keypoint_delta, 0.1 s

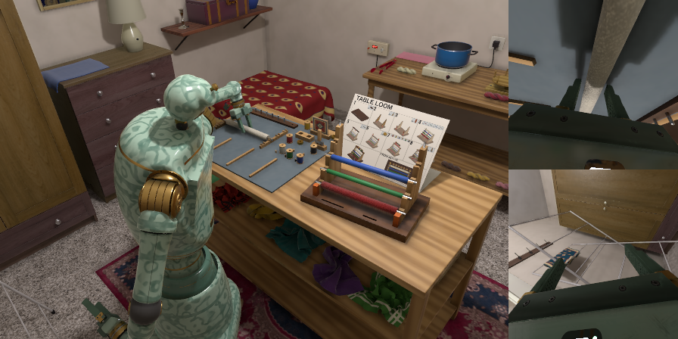R -636 1100 848, -74 -40 54, -8 85 53, 110. L -105 954 1791, 25 94 -24, 70 0 72, 44. Base. Camera 1767, -4 56 83, 100 7 0

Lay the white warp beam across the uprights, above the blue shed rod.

R500500500 L500500500473501471529501528 B500500500
